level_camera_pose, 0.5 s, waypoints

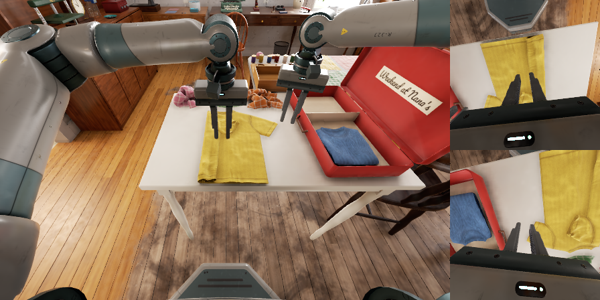R 219 366 475, 0 100 -1, -95 0 32, 24. L -9 362 392, 0 100 1, -100 0 0, 24. Base. Head 0 48. Camera 478, 0 75 67, 100 0 0
R555591369500600499405500532024 L498590348500600501400500500024 B500500500 E500500

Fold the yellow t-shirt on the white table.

R552600387499600501413499549024 L518596328499600500400499500024
